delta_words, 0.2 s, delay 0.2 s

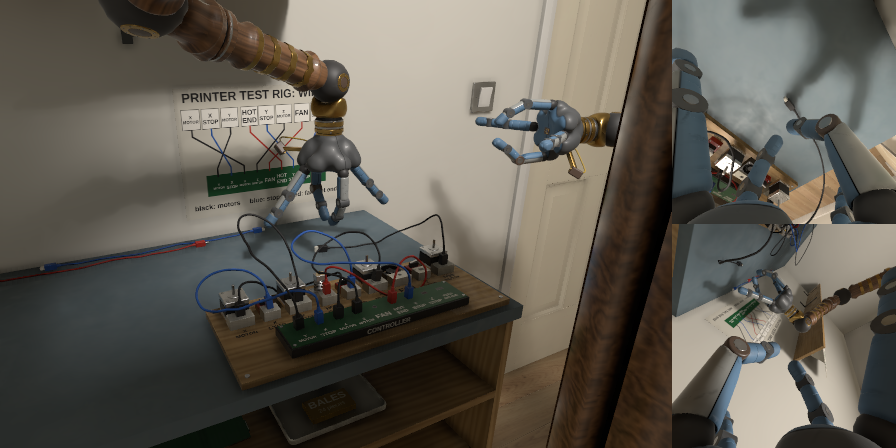R 367 198 1053, -99 0 -15, 0 -100 0, 24, tips 0 -21 178, 146 0 157, 0 22 179, -145 0 159. L -11 369 976, 0 100 -2, -50 2 87, 14, tips 0 18 178, 139 0 163, 0 -16 177, -144 0 159. Base. Camera 451, 0 37 93, 100 -1 0

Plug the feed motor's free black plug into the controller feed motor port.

R right 0 open 1t500500500i500500500m500500500r498500499 L left 8 down 11 away 17 tipaway 1 cw 7 open 5t500501501i506500495m500496502r498500498 B500500500
